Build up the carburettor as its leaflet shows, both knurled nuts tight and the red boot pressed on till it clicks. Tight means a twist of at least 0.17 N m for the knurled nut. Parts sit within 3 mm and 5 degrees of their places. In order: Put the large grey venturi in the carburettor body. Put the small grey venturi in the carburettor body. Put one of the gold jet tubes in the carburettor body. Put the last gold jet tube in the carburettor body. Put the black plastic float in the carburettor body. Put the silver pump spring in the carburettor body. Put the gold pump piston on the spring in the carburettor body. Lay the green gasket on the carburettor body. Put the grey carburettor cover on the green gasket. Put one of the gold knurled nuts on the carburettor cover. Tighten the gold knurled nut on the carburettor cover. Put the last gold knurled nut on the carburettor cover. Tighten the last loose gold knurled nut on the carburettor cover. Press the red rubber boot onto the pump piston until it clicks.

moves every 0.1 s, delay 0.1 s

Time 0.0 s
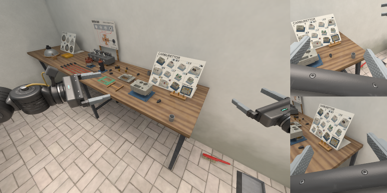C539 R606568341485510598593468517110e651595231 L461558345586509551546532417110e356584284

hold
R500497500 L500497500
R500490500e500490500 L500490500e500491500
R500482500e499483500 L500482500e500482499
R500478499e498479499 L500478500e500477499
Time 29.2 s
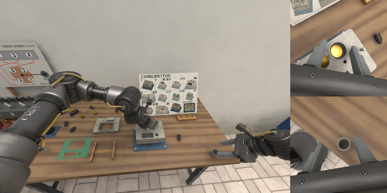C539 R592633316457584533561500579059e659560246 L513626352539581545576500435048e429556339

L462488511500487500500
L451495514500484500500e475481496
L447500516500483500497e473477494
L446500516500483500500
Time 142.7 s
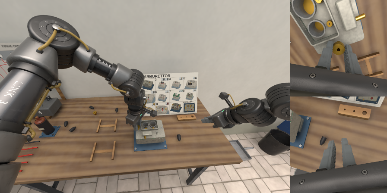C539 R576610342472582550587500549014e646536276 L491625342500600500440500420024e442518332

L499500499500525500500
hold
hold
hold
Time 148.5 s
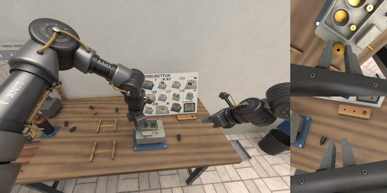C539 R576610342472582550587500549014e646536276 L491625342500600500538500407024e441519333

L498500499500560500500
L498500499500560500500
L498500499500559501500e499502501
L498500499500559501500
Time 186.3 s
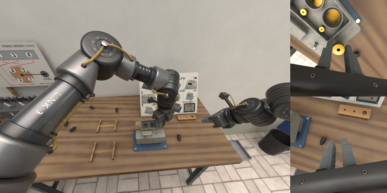C539 R576610342472582550587500549014e646536276 L524625344500600500585500553024e471525328

L500500498499559500500e500500500
L499500498499560500500e500502501
L499500498500559500500e500502501
L499500498500559500500e500500500
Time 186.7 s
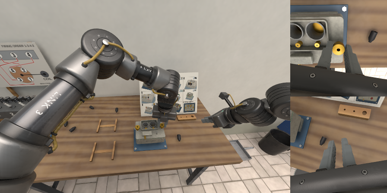C539 R576610342472582550587500549014e646536276 L524625344500600500596500473024e471524328

L499500498500560500500e500500500
L499500498500560501500e501501500
L498500498500559501500
L498500498500559501500e501500500
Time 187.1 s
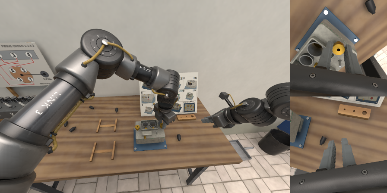C539 R576610342472582550587500549014e646536276 L524625344500600500547500412024e471524328

L498500499500559501500e499502501
L498500499499559500500e499502501
L498500499499559500500e500500500
L498500499500559500500e500502501
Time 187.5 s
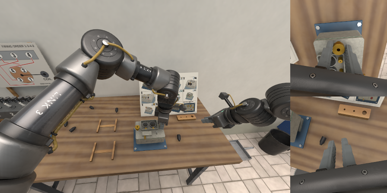C539 R576610342472582550587500549014e646536276 L524625344500600500467500406024e471524328

L498500499500547501500e499503501
L498500500500525501500
hold
L499500500500501500500
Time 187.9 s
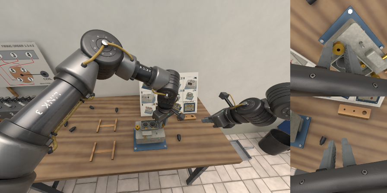C539 R576610342472582550587500549014e646536276 L524625344500600500418500443024e471524328

hold
hold
L499500500500499500515
L499500500500499500506
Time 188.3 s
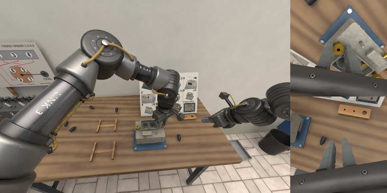C539 R576610342472582550587500549014e646536276 L524625344500600500417500444024e471525328

hold
hold
L500500500500496500500
L500500500500477500500
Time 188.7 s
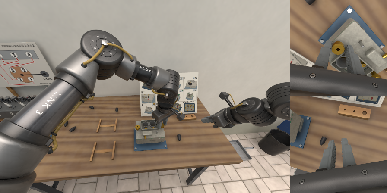C539 R576610342472582550587500549014e646536276 L524625344500600500418500443030e471525328

L500500500500457500500
L500500500500444500500
L499500500500441500500
L499500500500441500500
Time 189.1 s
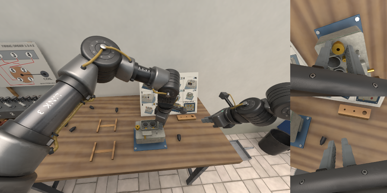C539 R576610342472582550587500549014e646536276 L524625344500600500464500407030e469528330

L500500500500442500500
L500500500500441500500
L500500499500441500500e499506502
L500500500500441500500e501501500
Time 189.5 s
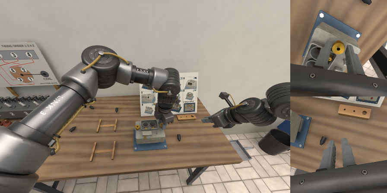C539 R576610342472582550587500549014e646536276 L524625344500600500544500410030e467534332

L500500500500441501500e502498499
L500500499500441500500e501502500
L500499499500441500500e500500500
L499500500500441500500e500500500
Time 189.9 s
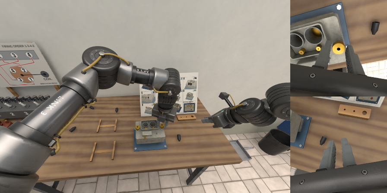C539 R576610342472582550587500549014e646536276 L524625344500600500596500471030e468535332

L499500501500441500500e501500500
L500500500500440500500e501497499
L500500499500440500500
L500499499500441500500e501501500
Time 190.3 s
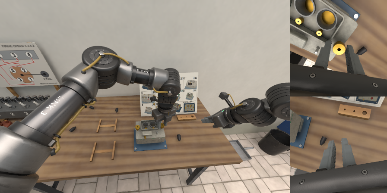C539 R576610342472582550587500549014e646536276 L524625344500600500587500550030e468535332

L500500500500441500500e500500500
L500500501500441500500e501497499
L500500500500441500500e501498499
L500500499500441500500e500500500
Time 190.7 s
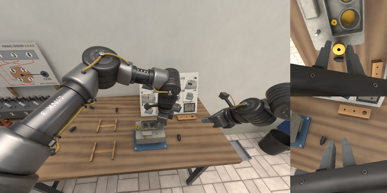C539 R576610342472582550587500549014e646536276 L524625344500600500522500598030e468535332

L500500499500445500500e499503501
L499500500500464500500
L499500500500484500500
hold
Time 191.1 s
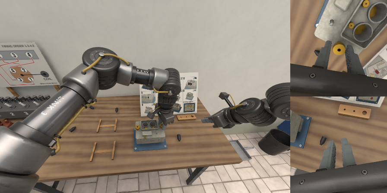C539 R576610342472582550587500549014e646536276 L524625344500600500461500592030e467536333

L500500500500500500470
hold
hold
hold
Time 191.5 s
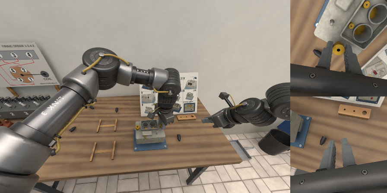C539 R576610342472582550587500549014e646536276 L524625344500600500460500592024e467536333

L500499499500504500500
L500499499500523500500e501492498
L500499499500544500500
L500499499499557500500e504485495
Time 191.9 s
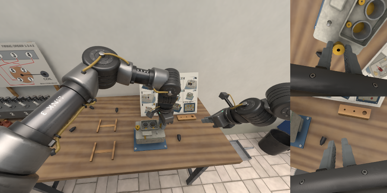C539 R576610342472582550587500549014e646536276 L524625344500600500479500598024e468535332

L500499499499559500500
L500499499500559500500e506483493
L500499499500558500500
L500499498500558500500
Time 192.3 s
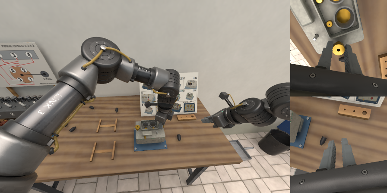C539 R576610342472582550587500549014e646536276 L524625344500600500557500582024e469529330

L500499498500559500500
L500499498500559500500e504492496
L500499498500559500500e501498499
L500499498500559500500e499502501
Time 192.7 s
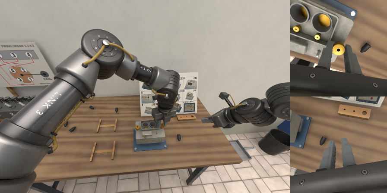C539 R576610342472582550587500549014e646536276 L524625344500600500599500515024e471524328

L499499498500560500500
L499499498500559500500e500500500
L499499498500559500500e500499500
L499499498500559500500e500501501
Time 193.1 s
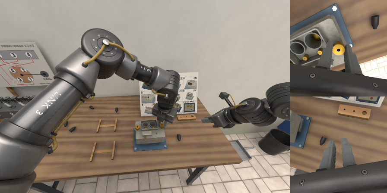C539 R576610342472582550587500549014e646536276 L524625344500600500578500437024e471524327

L499499498500559500500e500502501
L498499498500559500500e500502501
L498499499500559501500e500500500
L498499499500558501500e500500500
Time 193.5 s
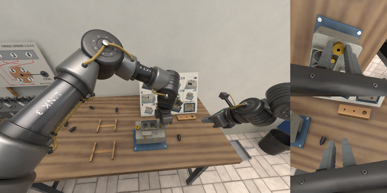C539 R576610342472582550587500549014e646536276 L524626344500600500507500400024e471524328

L498499499500559500500e500500500
L498499499500559500500e499499500
L498499499500555500500
L498499500500536500500e501498499
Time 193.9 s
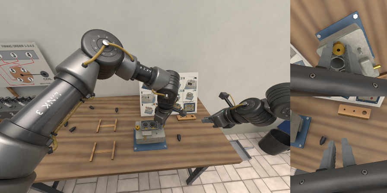C539 R576610342472582550587500549014e646536276 L524626344500600500432500426024e471524328

L499499500500515500500
hold
hold
L499499500500500500515
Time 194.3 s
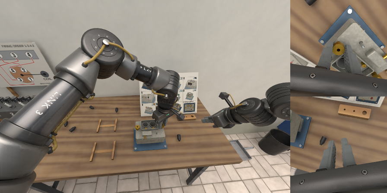C539 R576610342472582550587500549014e646536276 L524626344501600500417500444024e472524328

L499499500500500500507
hold
hold
hold
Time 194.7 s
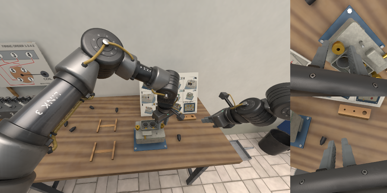C539 R576610342472582550587500549014e646536276 L524625344500600500417500444032e472524328

hold
L500500500500496500500
L500500500500477500500
L499500500500456500500
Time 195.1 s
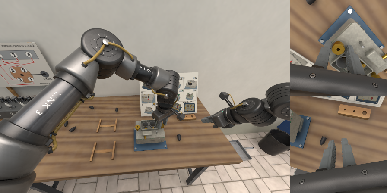C539 R576610342472582550587500549014e646536276 L524625344500600500420500440031e471524328

L499500499500444500500
L500500500500441500500
L500500500500440500500
L500500500500441500500
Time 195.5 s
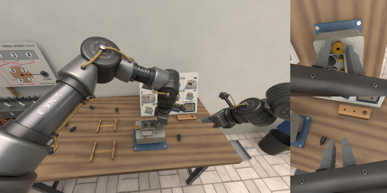C539 R576610342472582550587500549014e646536276 L524625344501600500484500401031e469529330

L500500499500442500500
L500500500500441501500
L500500500500440501500e500506501
L500500500500441500500e502498499
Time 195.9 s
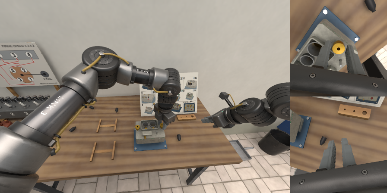C539 R576610342472582550587500549014e646536276 L524625344500600500561500421031e468535332

L500500500500442500500e499498500
L499500499500441500500e500499500
L499500499500441500500e499503501
L500500500500441500500e499499500
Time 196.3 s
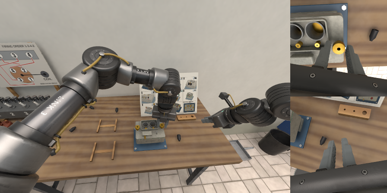C539 R576610342472582550587500549014e646536276 L524626344500600500600500491031e468535332

L500500500500441500500e500500500
L500500500500441500500e502498499
L500500499500441500500e501502500
L500500500500441500500e500501500
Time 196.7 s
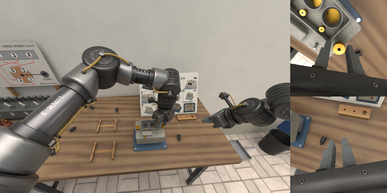C539 R576610342472582550587500549014e646536276 L524626344500600500575500566031e468535332

L500500500500440500500e500500500
L499500500500441500500e500499500
L500499500500441500500e502497499
L500499500500444500500
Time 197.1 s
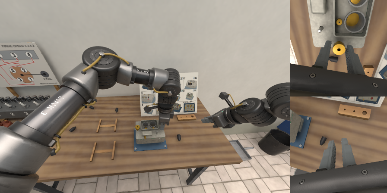C539 R576610342472582550587500549014e646536276 L524626344500600500502500600031e468535332

L500500500500463500500
hold
hold
L500499500500500500470
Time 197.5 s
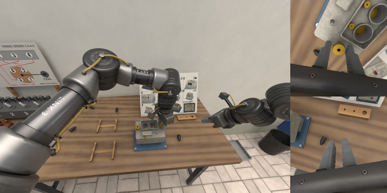C539 R576610342472582550587500549014e646536276 L524626344500600500460500592031e467536333

hold
hold
hold
L500500499500504500500
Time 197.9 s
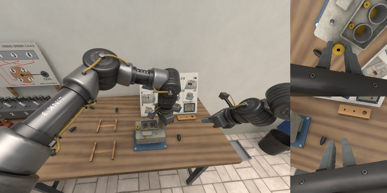C539 R576610342472582550587500549014e646536276 L524626344500600500460500592024e467536333

L500500499500523500500e501493498
L500500499500544500500
L500500499500556500500
L500500499500559500500e505483494
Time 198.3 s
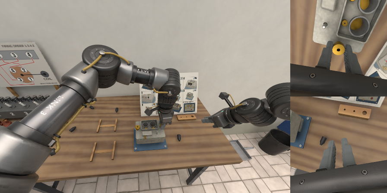C539 R576610342472582550587500549014e646536276 L524626344500600500498500600024e468534332

L500500499500560500500
L500500499500559500500
L500500499500559500500
L500500498500559500500
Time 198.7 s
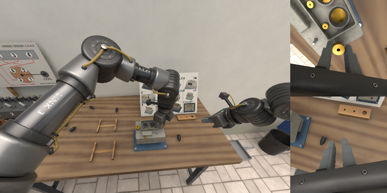C539 R576610342472582550587500549014e646536276 L524626344500600500572500569024e470528330

L500500498500560500500e505491495
L500500498500560500500e502496498
L499500498500559500500e500499500
L499500498500558500500e500500500
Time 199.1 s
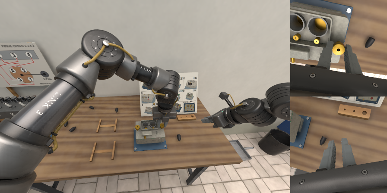C539 R576610342472582550587500549014e646536276 L524626344500600500600500494024e471525328

L499500498500559500500e500501500
L499500498500559500500e500500500
L499500498500560500500e500501501
L499500498500559500500e500501501
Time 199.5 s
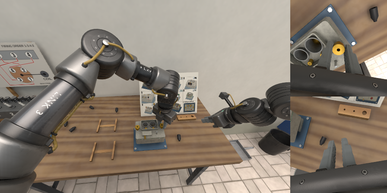C539 R576610342472582550587500549014e646536276 L524626344500600500563500423024e471524328

L499500498500558501500e500501500
L499500499500559501500e500501500
L498500499500559500500e500500500
L498500499500559500500e501498499
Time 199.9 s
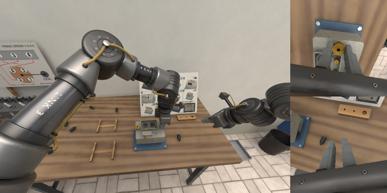C539 R576610342472582550587500549014e646536276 L524626344500600500487500401024e471525328

L498500499500559500500e500500500
L499500499500555500500e499501501
L499500499500536500500
L499499500500515500500
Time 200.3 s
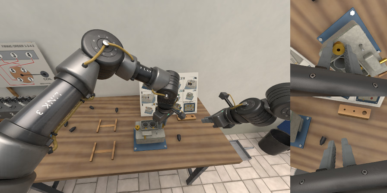C539 R576610342472582550587500549014e646536276 L524626344500600500421500439024e471524328

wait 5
L498499500
hold
hold
L498498500500500500515
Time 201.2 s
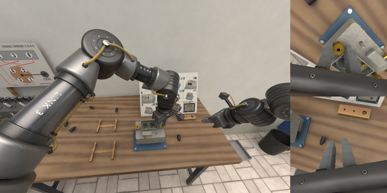C539 R576610342472582550587500549014e646536276 L524626344500600500417500444024e471524328

L498498500500500500506
hold
hold
L500500499500488500500
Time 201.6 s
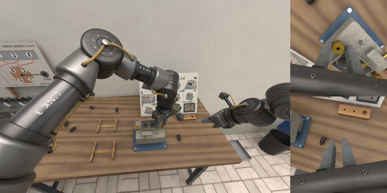C539 R576610342472582550587500549014e646536276 L524625344500600500417500444030e471524328

L501501499500466500500
L501501500500448500500
L500500500500442500500
L499500500500441500500
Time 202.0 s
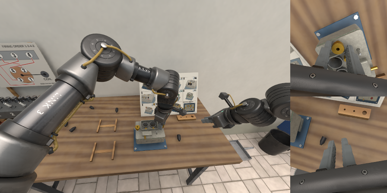C539 R576610342472582550587500549014e646536276 L524626344500600500455500411030e470527329

L499500500500441500500
L500500500500441500500
L500500500500442500500
L500500500500442500500e499508502
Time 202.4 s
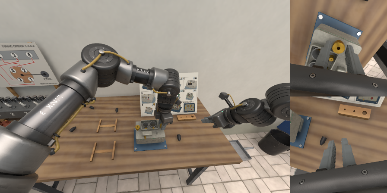C539 R576610342472582550587500549014e646536276 L524626344500600500535500406030e468533332

L500500500500441500500e502503500
L500500499500441500500e502499499
L500500499500441500500e500500500
L499500500500441500500e501500500
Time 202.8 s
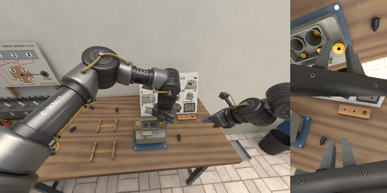C539 R576610342472582550587500549014e646536276 L524625344500600500592500461030e467535332

L500500500500441500500e502498499
L500500500500441500500
L500499500500441500500e500500500
L499500500500441500500e500500500
